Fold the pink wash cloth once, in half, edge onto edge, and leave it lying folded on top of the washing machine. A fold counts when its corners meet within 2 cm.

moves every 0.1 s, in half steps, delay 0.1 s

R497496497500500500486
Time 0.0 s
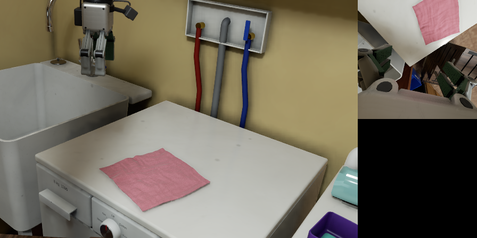C524 R459565460500600500500500400112

R503508497500496500500
R511524498500490500460
R524548500500480500460
R533564501500472500460
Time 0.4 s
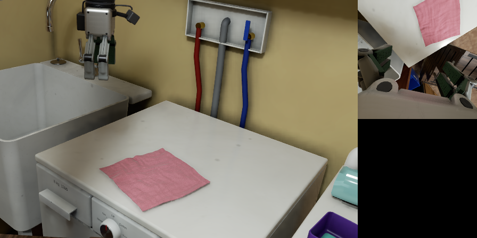C524 R461570460500600500507500400098

R540578500500468500460
R544582499502466499460
R544588499502464499460
R543588500502464499460
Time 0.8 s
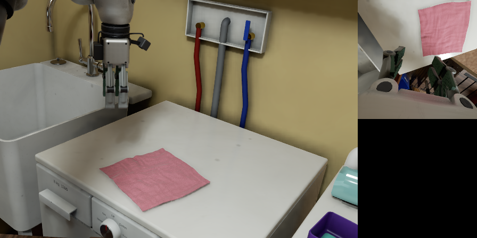C524 R470588460500600500531500405046

R540590500500464500479
R534592500500464500500
R526590499502466499500
R517586498502468499500
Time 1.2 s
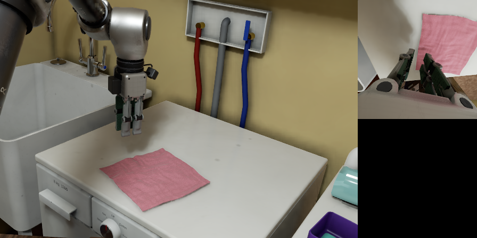C524 R478607461500600500554500416025

R511570498502478499500
R504554499500490500500
R500530497
hold
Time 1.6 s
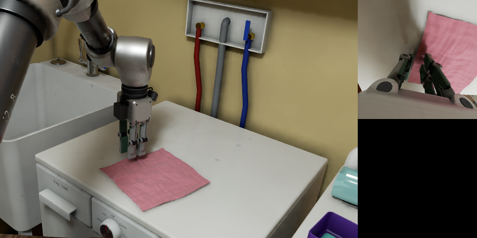C524 R480620461500600500562500422025

R499498498502500499500
hold
hold
R497498497
R497504497
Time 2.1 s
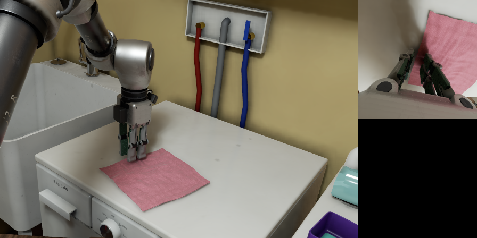C524 R480620461500600500562500422025

R499508498
R499510498
R499508498
R497508497
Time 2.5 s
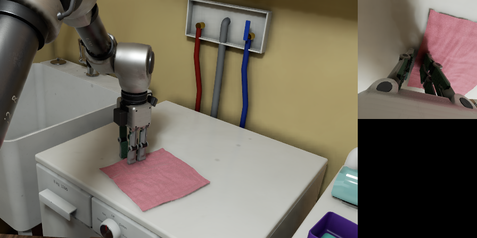C524 R480622461500600500562500422025

R497508497
R499508498
R499496498
hold
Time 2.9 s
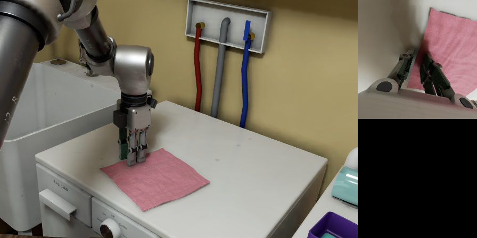C524 R480623461500600500562500422025

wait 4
R499500498
R499502498500500500493
R499504496
R500504494500500500485
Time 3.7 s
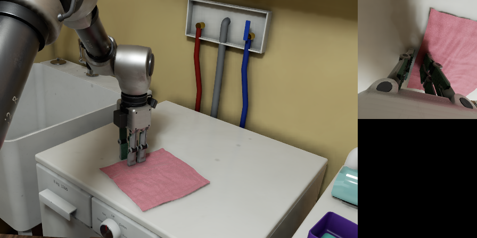C524 R480623461500600500562500422025

hold
R500504494500500500489
hold
R500502494500500500495
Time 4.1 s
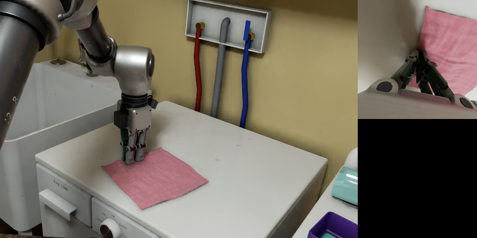C524 R480624460500600500562500422004

hold
R500502494
R502504493
hold
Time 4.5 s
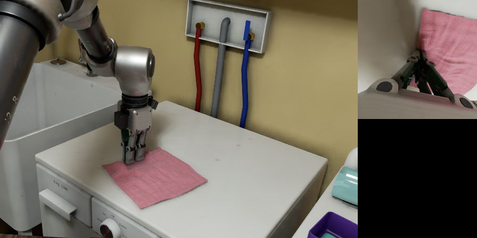C524 R480624460500600500563500422002

hold
hold
hold
R500490494
R505476490
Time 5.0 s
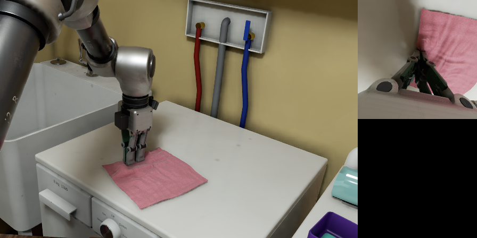C524 R481623459500600500563499422002

R511456485
R515446477
R526446462
R535456452500500500500
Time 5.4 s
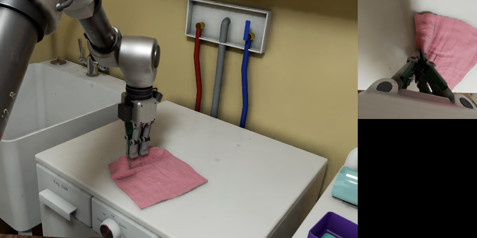C524 R484614455500600500562500422002

R546470443
R547486438
R550496436
R548502436
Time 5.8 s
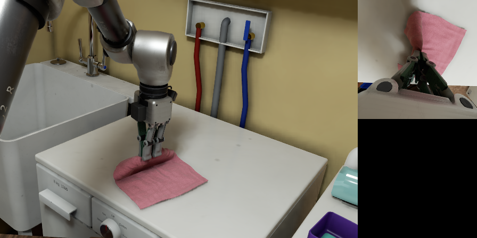C524 R494611443500600500562500422002

R547512438
R543524442
R533532453
R524536464
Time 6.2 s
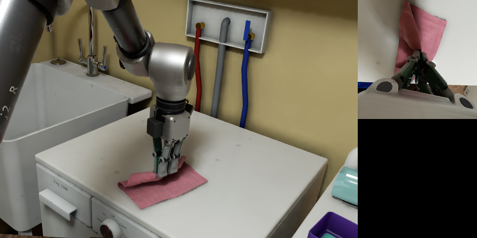C524 R503616431500600500563500422002

R516532476
R508524488
R502512493
hold
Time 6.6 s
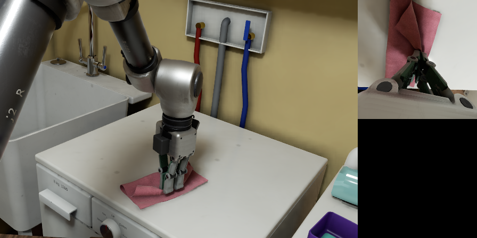C524 R506622428500600500562500422002

hold
hold
hold
hold
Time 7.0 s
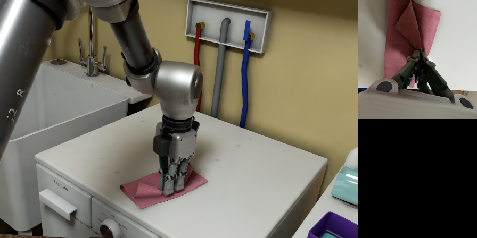C524 R506622428500600500562500422002

R496494498
hold
hold
hold
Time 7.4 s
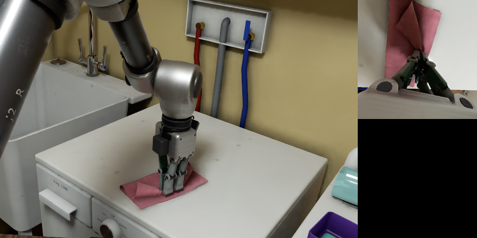C524 R505621428500600500563500422002

hold
hold
R499496498500500500514
hold
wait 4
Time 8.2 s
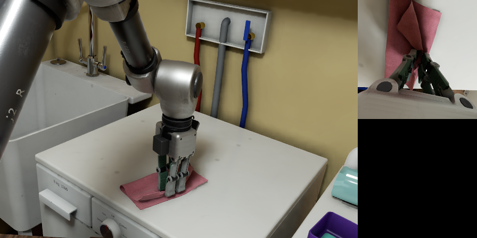C524 R506621428500600500562500422016

hold
R499498496
R502498493
R505496490
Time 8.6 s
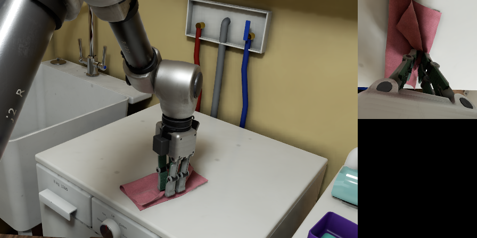C524 R506621428500600500562500422016

R508496488
R512496480
R518496474
R519494470
